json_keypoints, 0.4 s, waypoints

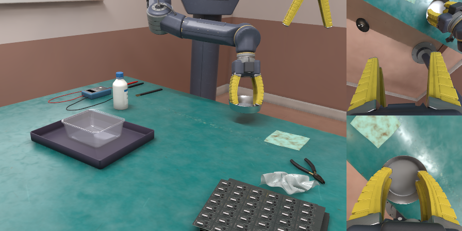R 692 64 817, 38 1 -93, 3 -100 0, 62. L 610 269 1076, 0 0 -100, -19 -98 0, 110. Camera 1799 -234 1217, -93 4 -37, 3 100 2
{"right": {"points": [646.6, 63.3, 927.7, 690.6, 105.4, 816.4, 692.9, 23.2, 816.6]}, "left": {"points": [609.7, 269.4, 1196.2, 597.1, 205.4, 1076.3, 622.3, 333.1, 1076.2]}}

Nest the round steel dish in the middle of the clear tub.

{"right": {"points": [670.2, -15.7, 964.4, 716.1, 25.8, 853.1, 714.3, -59.2, 853.2]}, "left": {"points": [609.6, 269.3, 1196.2, 597.1, 205.4, 1076.3, 622.2, 333.1, 1076.2]}}
